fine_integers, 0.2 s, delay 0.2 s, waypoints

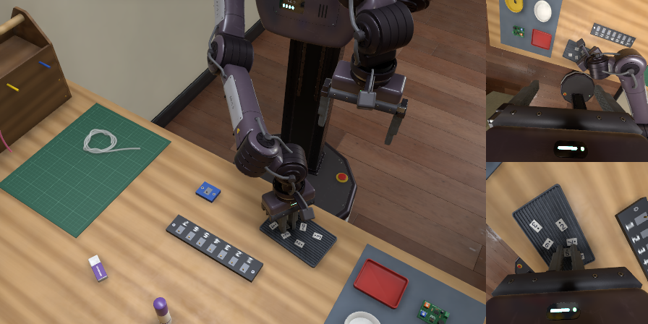R 558 117 821, 7 8 -99, 75 -67 0, 14. L 526 208 1161, 0 0 -100, 0 -100 0, 110. Camera 1141 230 1778, -59 -23 -78, -37 93 0
55788,11716,82088,-28258,-12628,-1419,1381,52595,20761,116129,31408,-4,-21,11000

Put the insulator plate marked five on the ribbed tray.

55786,11733,82288,-28243,-12619,-1436,1881,52573,20772,116167,31416,-1,-7,11000
